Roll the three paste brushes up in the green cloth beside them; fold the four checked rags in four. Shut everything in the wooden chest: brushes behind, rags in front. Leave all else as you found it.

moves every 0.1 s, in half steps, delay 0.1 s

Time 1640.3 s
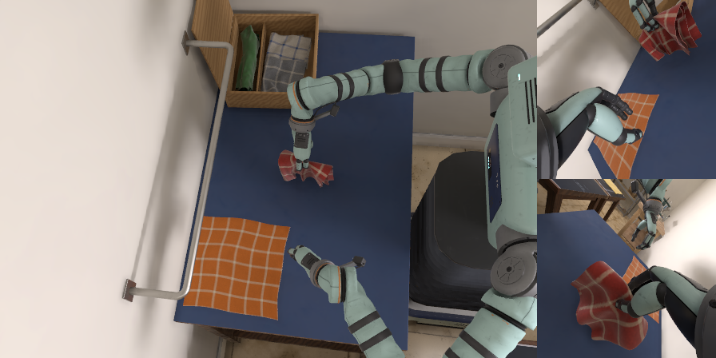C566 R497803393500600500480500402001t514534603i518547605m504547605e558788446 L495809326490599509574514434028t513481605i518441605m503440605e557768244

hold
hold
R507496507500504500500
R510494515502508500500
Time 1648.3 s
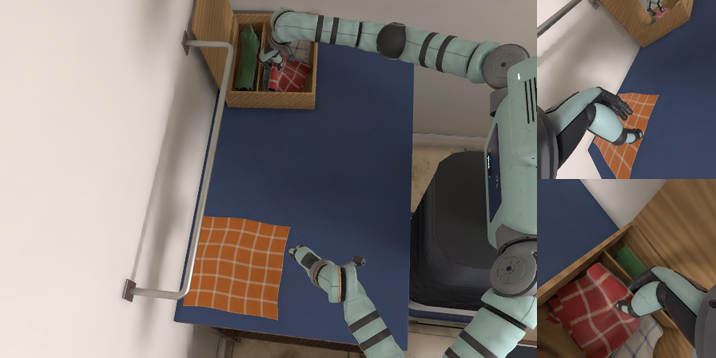C566 R478818479529596499405529512000t512534604i517547605m504547605e559770462 L495809326490599509574514434028t513481605i518441605m503440605e557768244

R498504500501500506500
R498508500501500508500
R496512501501500510500
R496512502501500510500i500492497
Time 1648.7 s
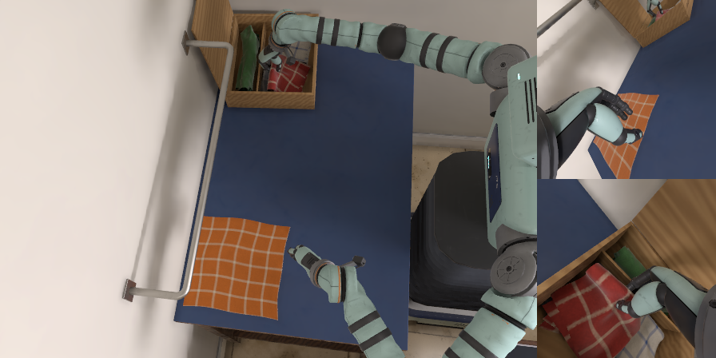C566 R476820479524597500404524512000t512534603i517547605m504547605e560773462 L495809326490599509574514434028t513481605i518441605m503440605e557768244

R498510500501500510500
R500508500501500510500
R500508502501500510500t502512495
R500506500501500508500
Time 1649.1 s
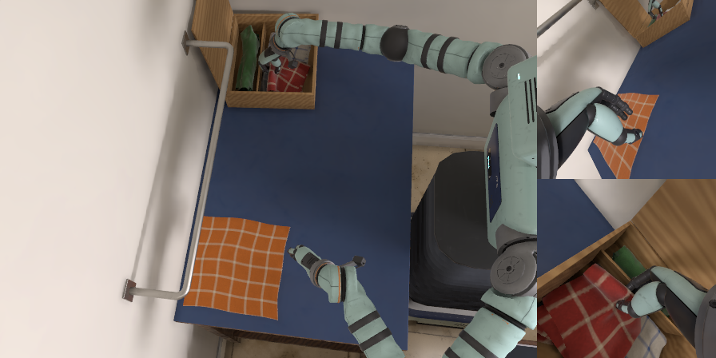C566 R475824480516599501402516512000t512534603i518546605m504547605e563776464 L495809326490599509574514434028t513481605i518441605m503440605e557768244

R500506500501500508500
R500506500501500508500
R502504500501500506500
R502502498501500504500
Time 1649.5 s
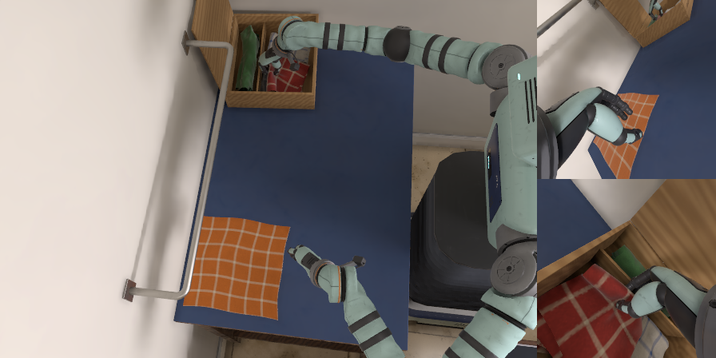C566 R474825480512599502401511512000t512534603i518547605m504547605e565778464 L495809326490599509574514434028t513481605i518441605m503440605e557768244

hold
hold
hold
R504496499500500502500t502510496i499493497m500496498
R504496499501500504500t501503499i500499499m500501499
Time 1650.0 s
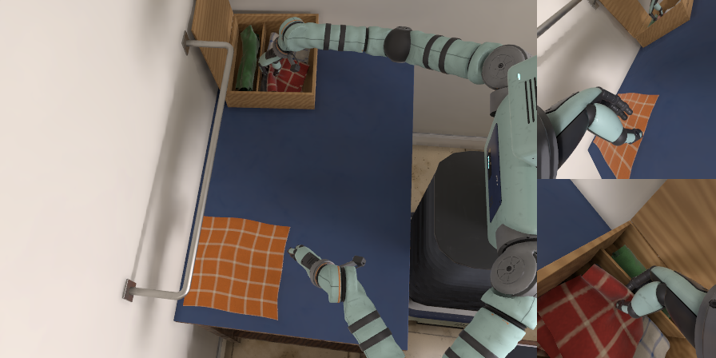C566 R474825480510599502401510512000t512534603i518547605m504547605e565778465 L495809326490599509574514434028t513481605i518441605m503440605e557768244

R502494500501500506500t501494500i500505500m500506500
R502494500501500506500t501491501i500507501m500507501
R502492500501500506500t500490501i500507501m500506501
R500490500501500506500t500494501
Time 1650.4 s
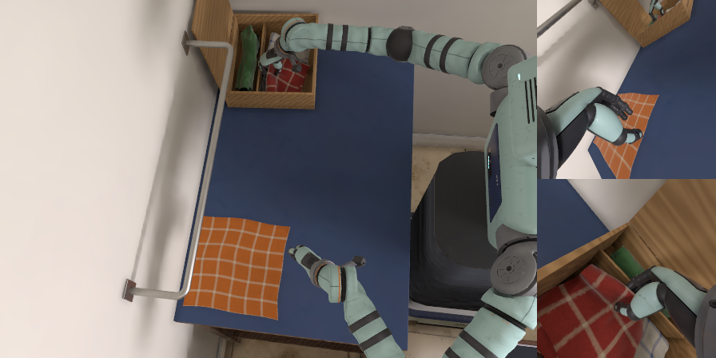C566 R473825480506600503401505512016t513525604i518554605m504554605e567780466 L495809326490599509574514434028t513481605i518441605m503440605e557768244

R500490500501500504500t500498501i500501500m500501500
R500490500501500504500
R500488500
R500488500500500502500
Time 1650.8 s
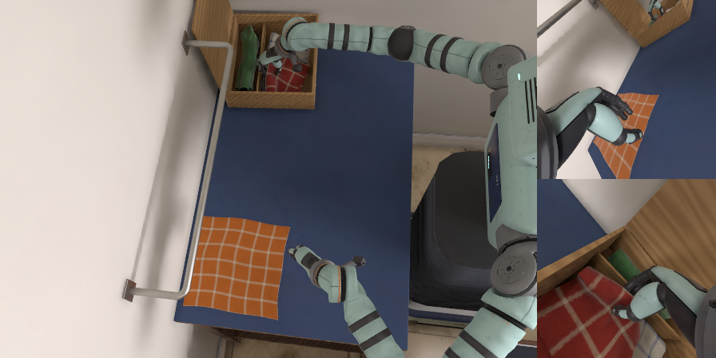C566 R473823480504600503401503512017t513524605i518554605m504554605e568780466 L495809326490599509574514434028t513481605i518441605m503440605e557768244

R498488498501500504500
R498488498
R498488500
R496488501500500502500
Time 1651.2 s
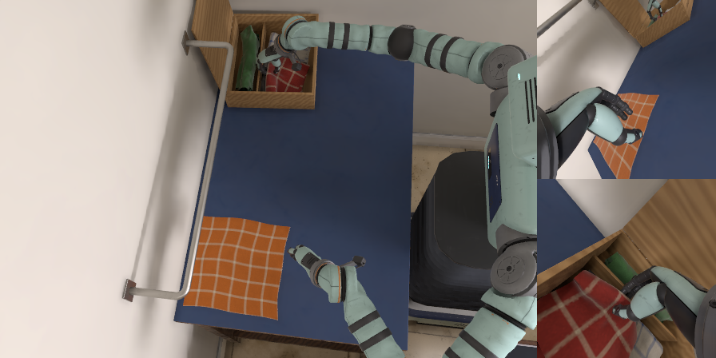C566 R472821480502600504401501512017t513524605i518554605m504554605e567779467 L495809326490599509574514434028t513481605i518441605m503440605e557768244

R496488501
R498486500
R498484500500500502500
R498484498
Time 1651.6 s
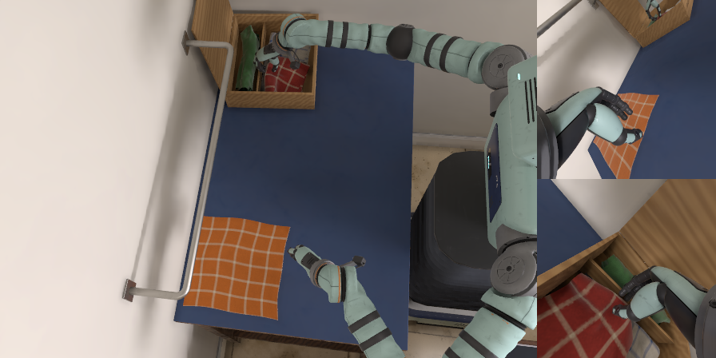C566 R470819480501600504401500512017t513524605i518554605m504554605e566778466 L495809326490599509574514434028t513481605i518441605m503440605e557768244

R498484498
R498484500
R500484500
R502482500500500498500
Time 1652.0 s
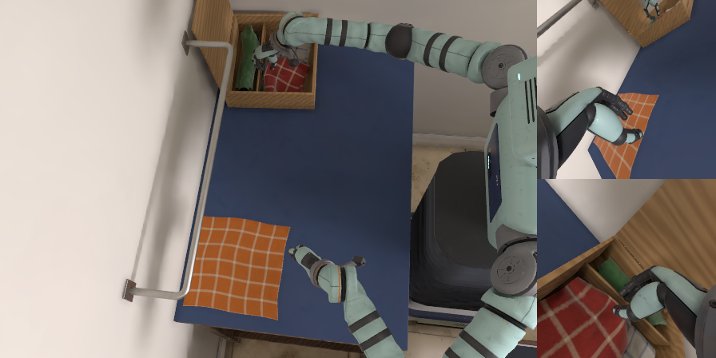C566 R470816480500600504401500512017t513524605i518554605m504554605e565777466 L495809326490599509574514434028t513481605i518441605m503440605e557768244

R506478499
R508476497500500498500
R512478496499500496500
R516478496499500494500
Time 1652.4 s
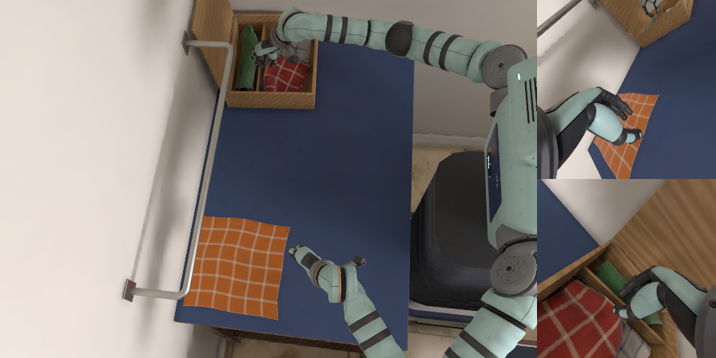C566 R471812480503600503401502512017t513524605i518554605m504554605e565775467 L495809326490599509574514434028t513481605i518441605m503440605e557768244

R521480491499500494500
R526482486499500492500
R532484482499500492500
R534484481499500492500
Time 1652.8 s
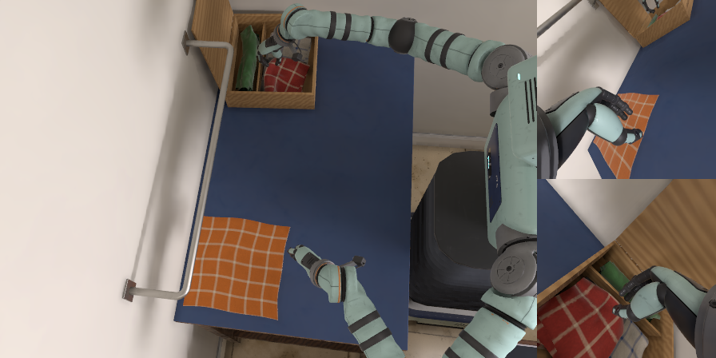C566 R476809477508600503401508512017t513524605i518554605m504554605e568776470 L495809326490599509574514434028t513481605i518441605m503440605e557768244

R532486482497500492500
R530488484497500492500
R523490489499500492500
R515490492
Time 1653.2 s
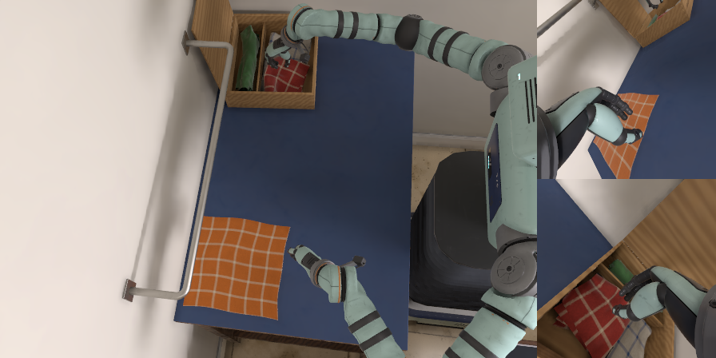C566 R482807474513599502402513512017t513524605i518554605m504554605e571776472 L495809326490599509574514434028t513481605i518441605m503440605e557768244

hold
R504496498
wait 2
R505506495500500498500
R507516491499500496500
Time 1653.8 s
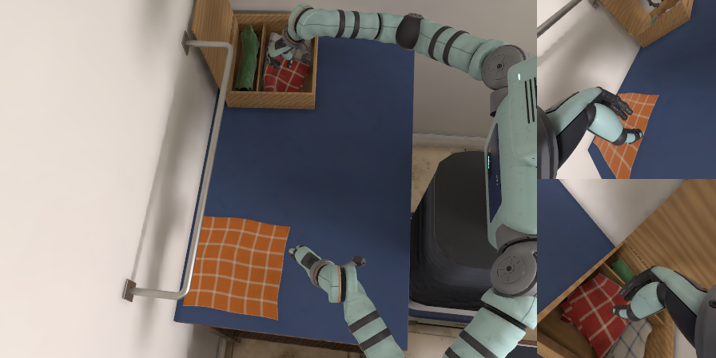C566 R483807473515599502402514512017t513524605i518554605m504554605e572776473 L495809326490599509574514434028t513481605i518441605m503440605e557768244

R510528487499500492500
R512538484499500490500
R514540482499500490500
R514538482499500492500
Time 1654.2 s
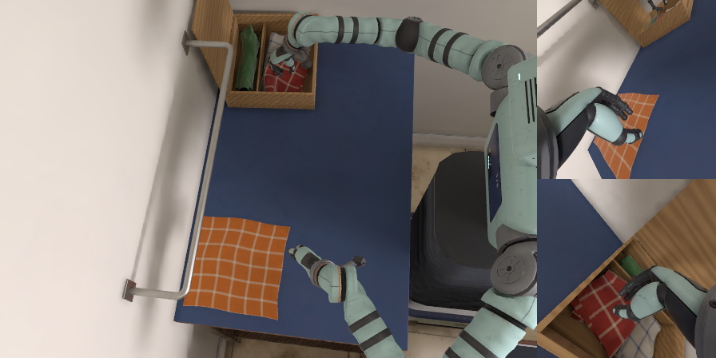C566 R485814471521598501403520512017t513524605i518554605m504554605e572779471 L495809326490599509574514434028t513481605i518441605m503440605e557768244

R512536484499500492500
R510534487499500494500
R509526491499500496500
R505520493
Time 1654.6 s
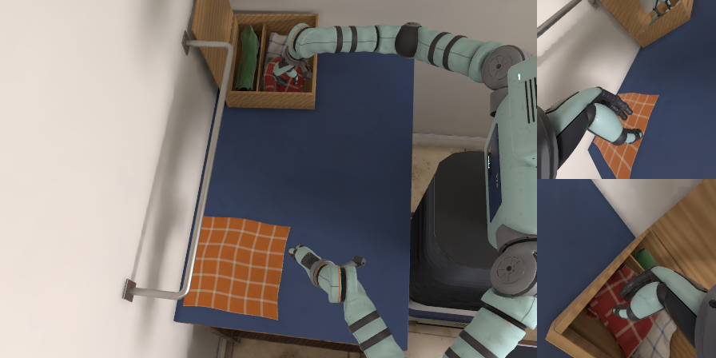C566 R488823467526597501404526512017t513524605i518554605m504554605e572782469 L495809326490599509574514434028t513481605i518441605m503440605e557768244

R503516496
R504516498
R506516499
R506514497
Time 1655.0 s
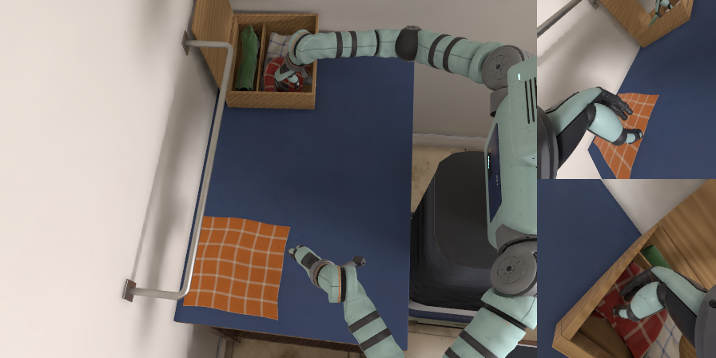C566 R488827467526596500404526512017t513524605i518554605m504554605e573784468 L495809326490599509574514434028t513481605i518441605m503440605e557768244

R506508499
R508502501
R510498501
R512498502
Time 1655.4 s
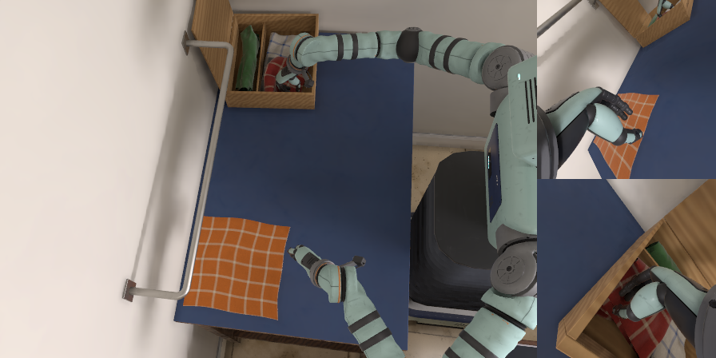C566 R489830467526597500404526512017t513524605i518554605m504554605e574785469 L495809326490599509574514434028t513481605i518441605m503440605e557768244

R512498502
R512498502
R512498502
R512496502
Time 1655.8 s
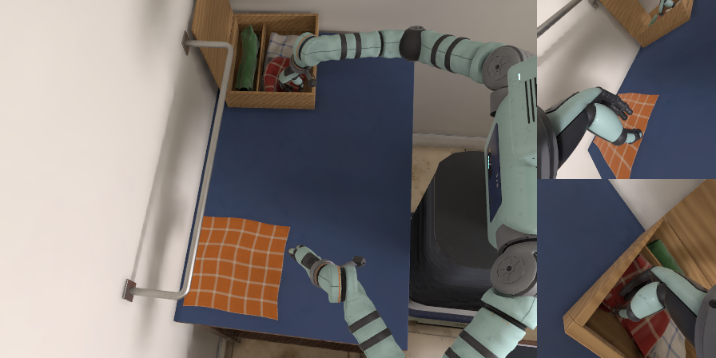C566 R491830467526597501404526512017t513524605i518554605m504554605e576786470 L495809326490599509574514434028t513481605i518441605m503440605e557768244

R512496500
R510498501
R508498503
R508496501
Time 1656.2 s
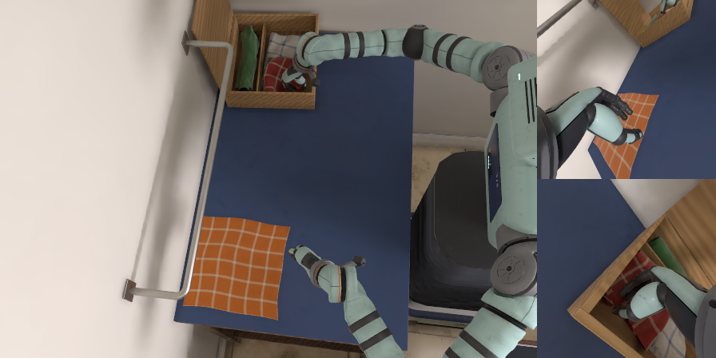C566 R493830468526597501404526512017t513524605i518554605m504554605e578786471 L495809326490599509574514434028t513481605i518441605m503440605e557768245

hold
hold
hold
R500498500500500498500
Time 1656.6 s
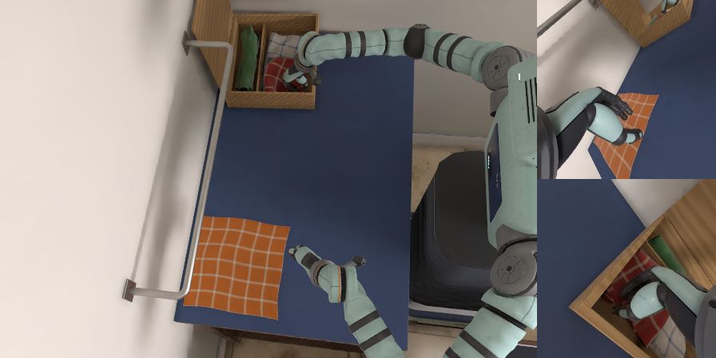C566 R494830468526597501404526512017t513524605i518554605m504554605e578786472 L495809326490599509574514434028t513481605i518441605m503440605e557768245

R500500500499500496500
R502502500499500494500
R502502500499500492500
R504500501499500494500
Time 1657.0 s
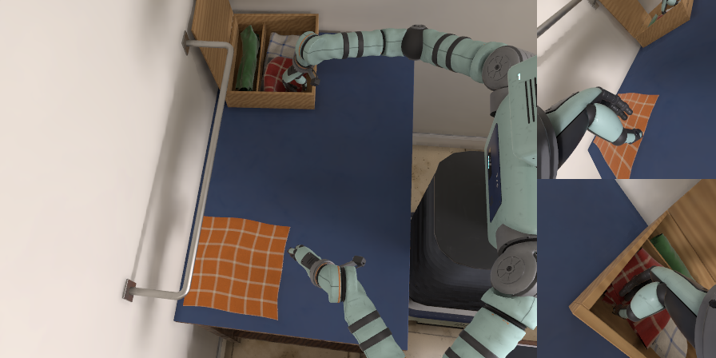C566 R494831468531595500405530512017t513524605i518554605m504554605e576785471 L495809326490599509574514434028t513481605i518441605m503440605e557768245

R508500501499500496500
R510500503
R510498503500500498500
R510498503499500496500i500501500
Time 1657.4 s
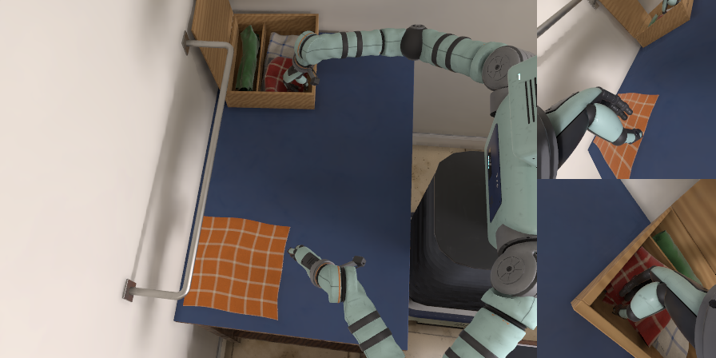C566 R495831468533594500406533512017t513524605i518553605m504554605e577785471 L495809326490599509574514434028t513481605i518441605m503440605e557768245

R510500503499500496500
R510500503499500496500
R510500503
R508500503500500498500
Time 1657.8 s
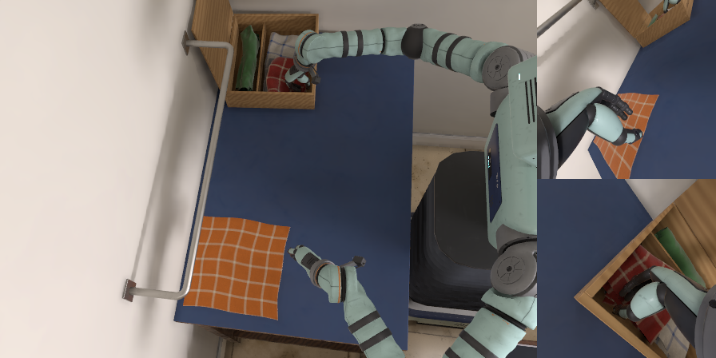C566 R497831469535594499407535511017t513524605i518553605m504554605e577785471 L495809326490599509574514434028t513481605i518441605m503440605e557768245

R508498501i500502501m499500500
hold
hold
R502500500
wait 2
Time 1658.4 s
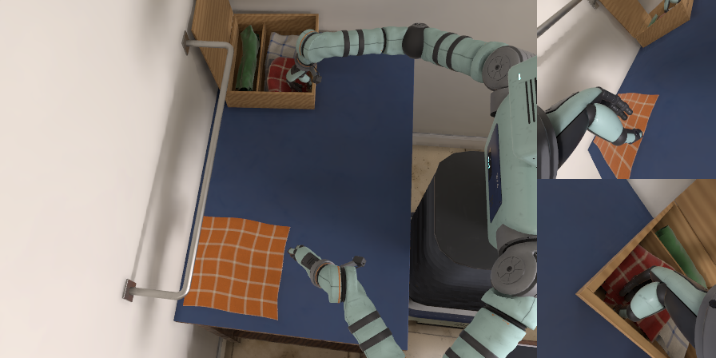C566 R498831469536593499407535511017t513524605i518554605m503554605e577785472 L495809326490599509574514434028t513481605i518441605m503440605e557768245

R502496500m501500500
R502492500
R502486500
R502478500
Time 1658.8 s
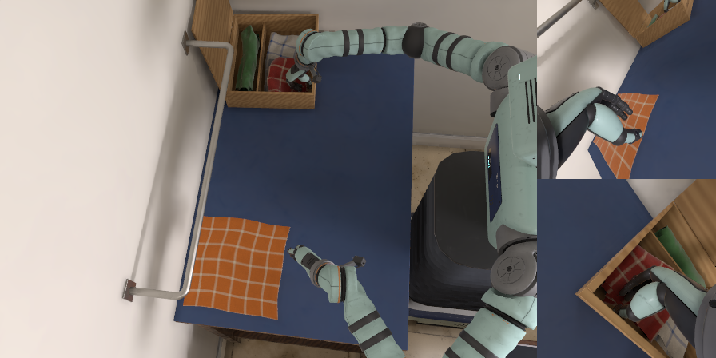C566 R498829469536593499407536511017t513524605i518555606m504554605e577785472 L495809326490599509574514434028t513481605i518441605m503440605e557768245

R500472500
R498468500500500502500i500499499
R494462499501500504500
R490454499501500508500i500499500
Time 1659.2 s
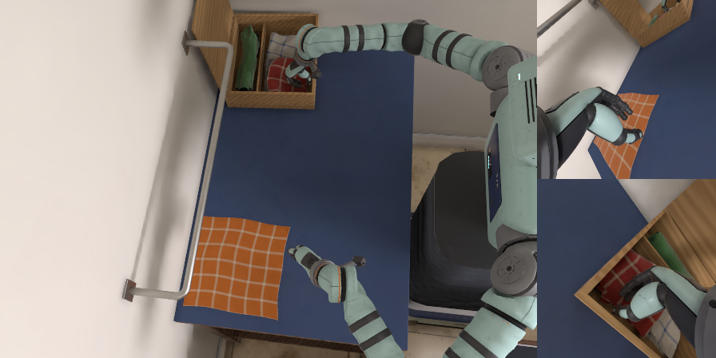C566 R497823469534594499407534511017t513524605i518554605m504554605e577782473 L495809326490599509574514434028t513481605i518441605m503440605e557768245

R486450500501500510500
R484450498502500512500
R482450498502500512500
R484452500502500512500
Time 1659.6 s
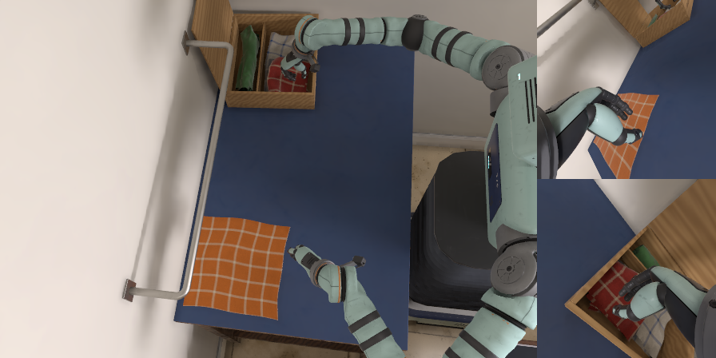C566 R492813469526597500404526512017t513524605i518554606m504554605e575779474 L495809326490599509574514434028t513481605i518441605m503440605e557768244

R490464499501500510500
R494474499501500506500
R496484501
R500494500500500502500
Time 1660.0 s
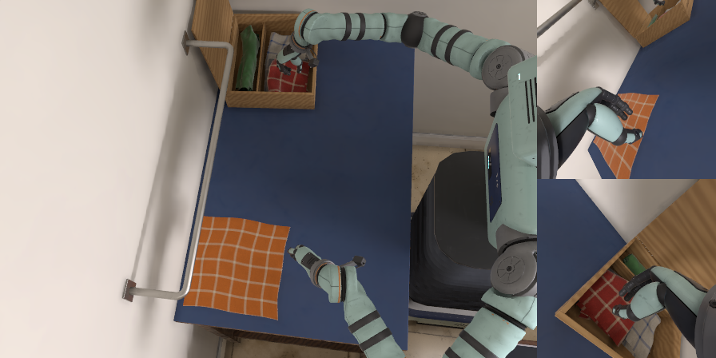C566 R490807469522598501403521512017t513524605i518554606m504554605e575777475 L495809326490599509574514434028t513481605i518441605m503440605e557768244

hold
hold
R502496500
B500505500
B500513500
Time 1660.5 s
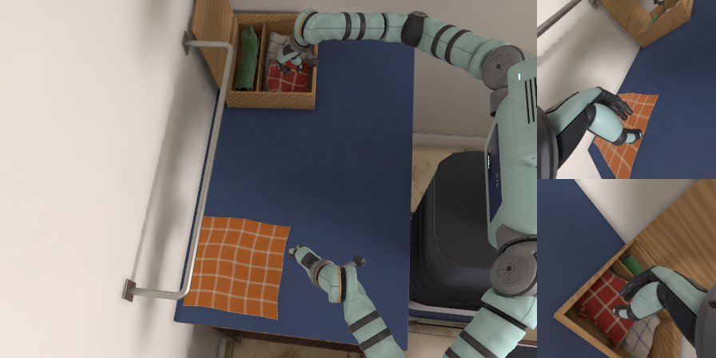C566 R490808469521598501403521512017t513524605i518554606m504554605e575777474 L495809326490599509574514434028t513481605i518441605m503440605e557768244

B500516500
B500510500
hold
B500501500
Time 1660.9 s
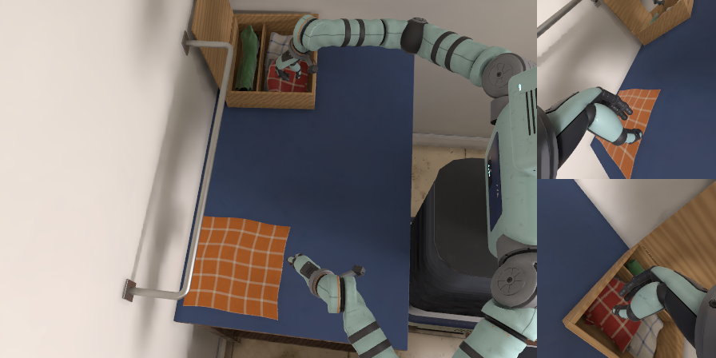C566 R489807462521598502403521512017t513524605i518554606m504554605e574777469 L495809320490599510574514434028t513481605i518441605m503440605e556768239

B500502500
B500503500
B500504500
B500505500
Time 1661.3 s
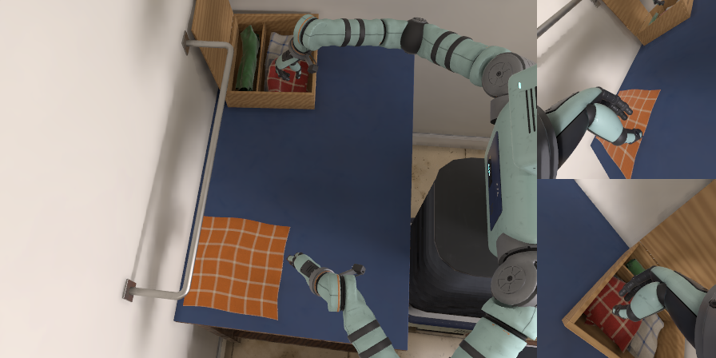C566 R489808463521598501403521512017t513524605i518554606m504554605e574777468 L495809320490599509574514434028t513481605i518441605m503440605e556768238

B500506500
B500506500
B500507500
B500508500
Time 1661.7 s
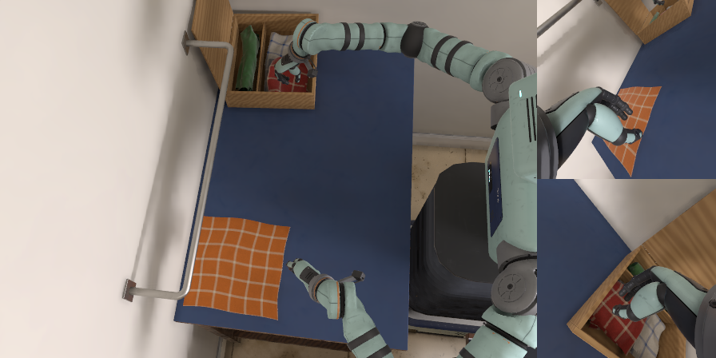C566 R489808460521598501403521512017t513524605i518554606m504554605e574777465 L494809318490599509574514434028t513481605i518441605m503440605e556768235

B500508500
B500509500
B500510500
B500510500
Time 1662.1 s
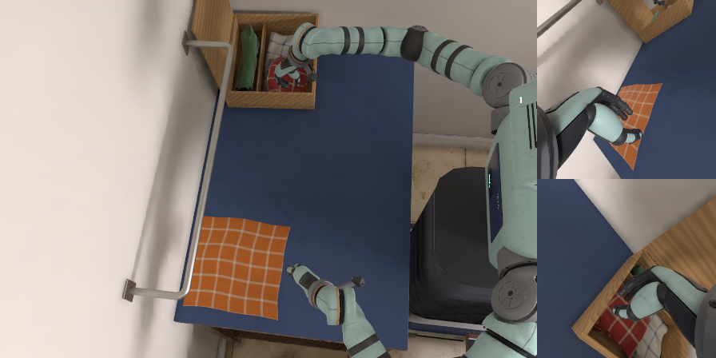C566 R488808456521598501403521512017t513524605i518554606m504554605e573777462 L494809313490599509574514434028t513481605i518441605m503440605e555768231

B500510500
B500510500
B500510500
B500510500
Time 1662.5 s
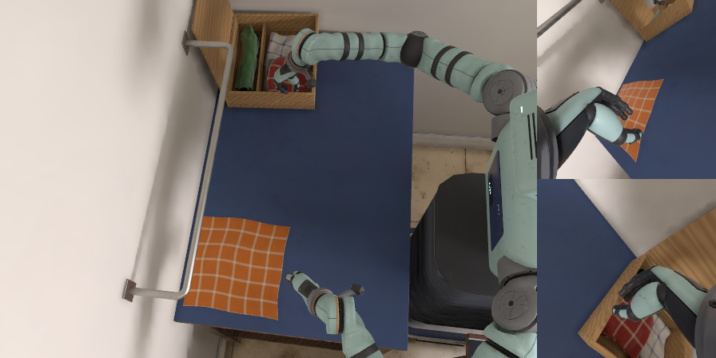C566 R488808452521598501403521512017t513524605i518554606m504554605e573777457 L493809309490599509574514434028t513481605i518441605m503440605e555768227

B500511500
B500511500
B500510500
B500510500
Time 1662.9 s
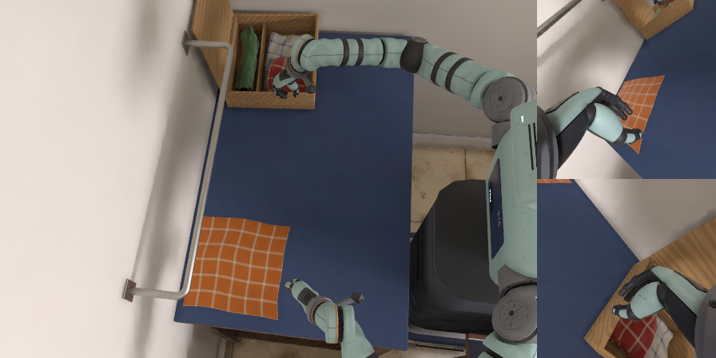C566 R487808447521598501403521512017t513524605i518554606m504554605e572777452 L493809305490599509574514434028t513481605i518441605m503440605e554768222

B500510500
B500509500
B500509500
B500508500
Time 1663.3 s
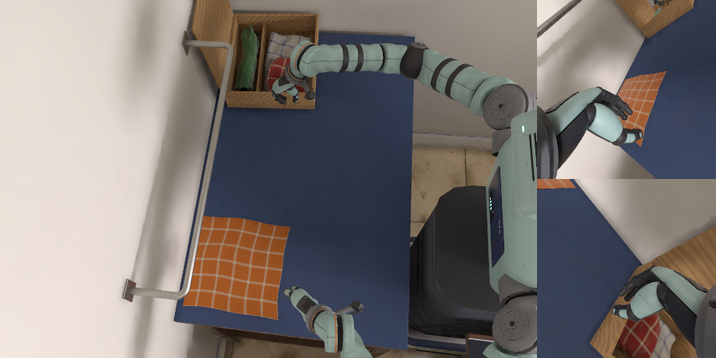C566 R487808443521598501403521512017t513524605i518554606m504554605e572777448 L492809300490599509574514434028t513481605i518441605m503440605e554768218

B500508500
B500507500
B500506500
B500506500
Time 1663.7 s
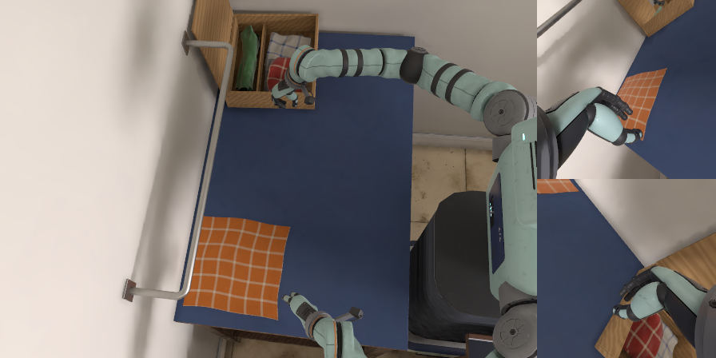C566 R486808440521598501403521512017t513524605i518554606m504554605e571777445 L492809297490599509574514434028t513481605i518441605m503440605e553768215

B500505500
B500504500
hold
B500502500
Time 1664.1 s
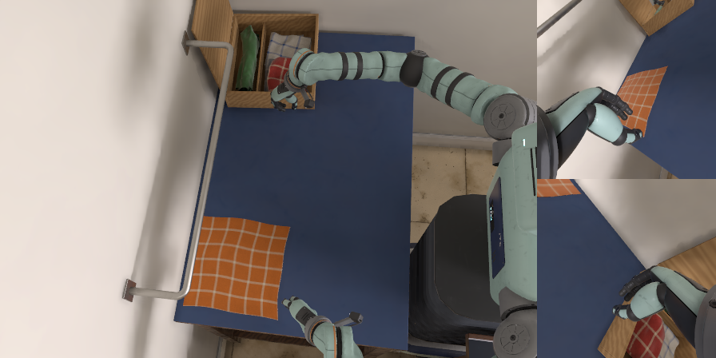C566 R486808438521598501403521512017t513524605i518554606m504554605e571777443 L492809295490599509574514434028t513481605i518441605m503440605e553768213

hold
hold
hold
hold
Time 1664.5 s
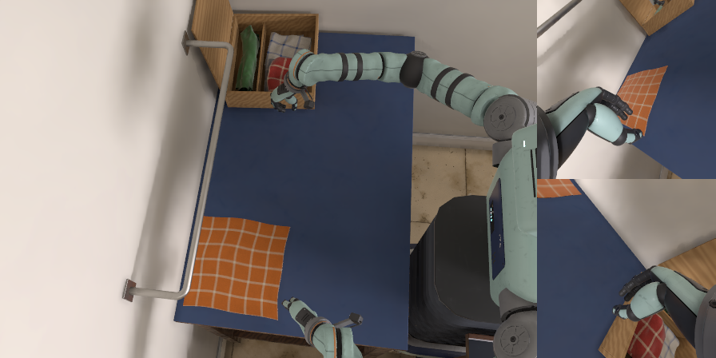C566 R486808438521598501403521512017t513524605i518554606m504554605e571777443 L492809295490599509574514434028t513481605i518441605m503440605e553768213

hold
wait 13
R498498488i500501500m500501500 L496498501500498500500t500501500i500499500m500499500
R495500474500500502500t500494500i500506500m500506500 L488500502500494498500
R491502459499500504500i500507500 L476502501500490498500
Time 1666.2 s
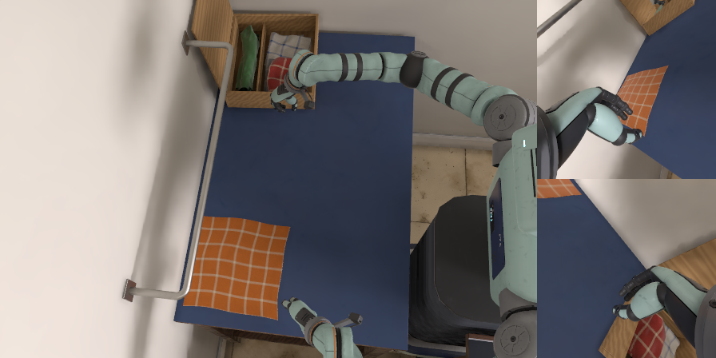C566 R486808436521598501403520512017t513524605i518554606m504555605e570777442 L491809295490599509575514435029t513481605i518440605m503440605e552769214

R487502443499500504500m500505500 L466502504500488498500
R483504432501500506500 L462504505499486496500
R482504426499500506500 L458506503499484496500
R482504426499500506500 L458504503499484496500
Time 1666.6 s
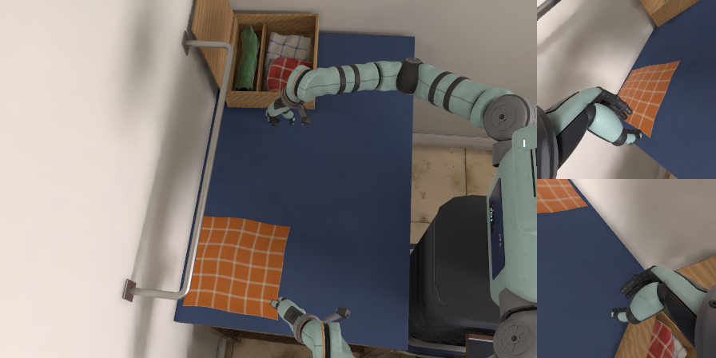C566 R481810421517599500402516512029t513518605i518561606m504561605e566780437 L481811296493599508582511444030t513482605i518440605m503440605e547771219

R483504428499500506500 L458504505498484498500
R483504428499500506500 L458504505498484498500
R482504426499500506500 L458504505499484496500
R483506428499500506500 L458506505499484496500
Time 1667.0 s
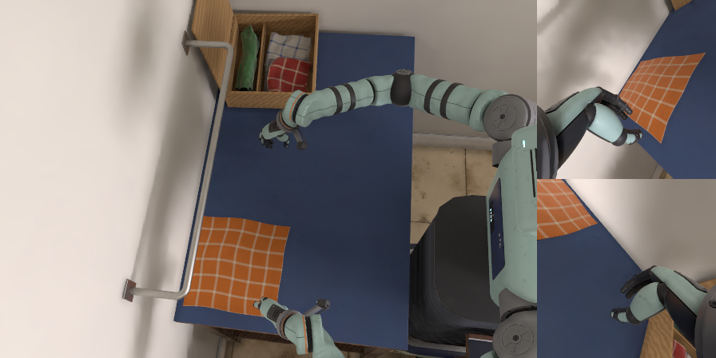C566 R477811404512599500401512512029t513518605i518561606m504561605e561783430 L471813297495600506588507454030t513482605i518440605m503440605e542772226

R481506430499500506500 L460506505498484498500
R480508436497500506500 L465506507500486498500
R478512442 L469508506500488498500
R477512449499500504500 L471510510498490500500
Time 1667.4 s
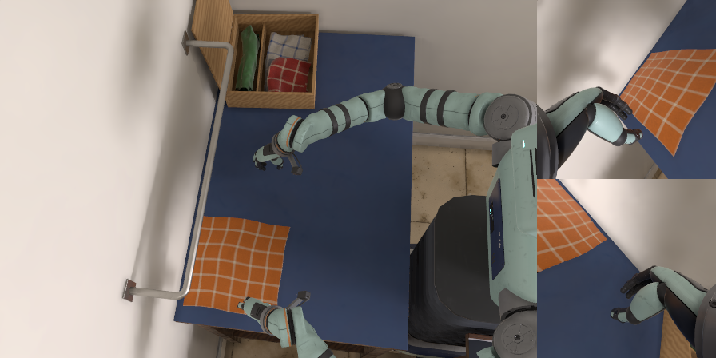C566 R472814391509600499401509512029t513518605i518561606m504561605e556784421 L464815298497600506593505463030t513482605i518440605m503440605e537773233

R478516454499502506500 L475514511498490500500
R476516457 L477514511500490500500
R476516457501500504500 L477514511500490500500
R476516459501500504500 L477516511500492498500
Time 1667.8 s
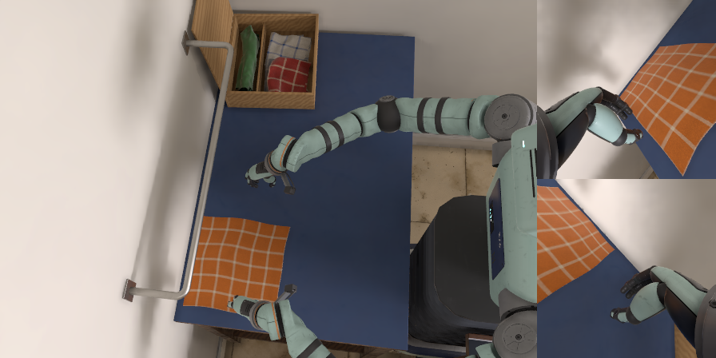C566 R466818381507600498401507513029t513518605i518561606m504561605e552784412 L457819300498600505595503470030t513482605i518440605m503440605e534775240

R476516459499502504500 L475514511498492498500
R476516457499502506500 L475512511498490500500
R476516457 L477514511500490500500
R476516459499500504500 L477514511500492500500
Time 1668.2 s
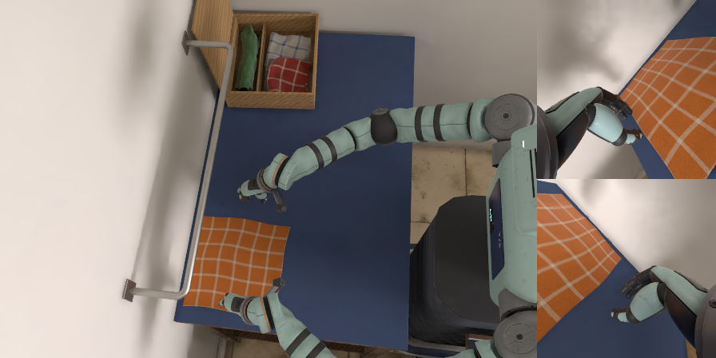C566 R460822371504600498401504514029t513518605i518561606m504561605e548783402 L451823302500600504597501477030t513482605i518440605m503440605e532775248

R477514459499502506500 L479514511498492500500
R477514461 L479514511498492500500
R481514464499500504500 L481510511500492500500
R486508474499500504500 L487508508500494500500
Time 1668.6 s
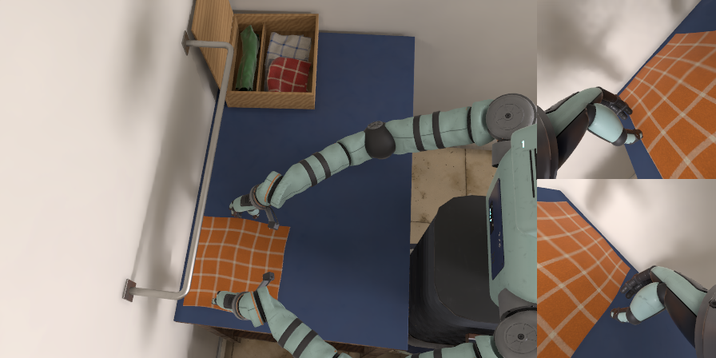C566 R454827362501600497401502515029t513518605i518561606m504561605e544780391 L446827304500600504598500482030t513482605i518440605m503440605e529775257

R494502485 L493502505500496500500
R499498494 L498498502
hold
hold
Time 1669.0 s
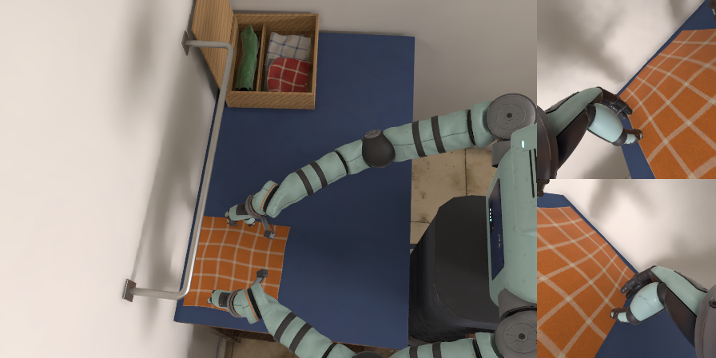C566 R452828359500600497401500515029t513518605i518561606m504561605e544778388 L444828305501600504599500485030t513482605i518440605m503440605e529775259

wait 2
L504496501
R504498503
hold
R506496501
hold
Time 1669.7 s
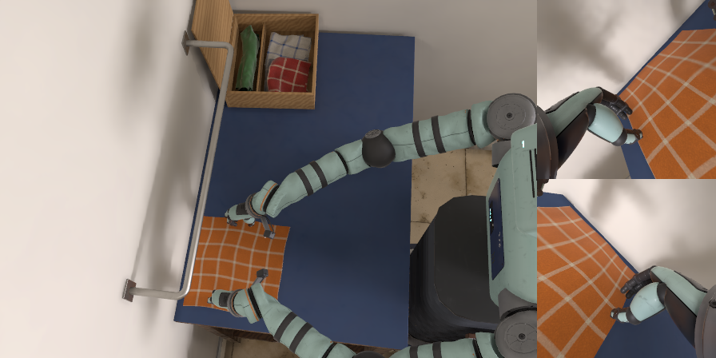C566 R452828359500600497401500515029t513518605i518561606m504561605e544778388 L444828305501600504599500485030t513482605i518440605m503440605e529775259

R504496501
hold
R504500501 L504498501
R502504502 L502504502
R502510502 L500512500
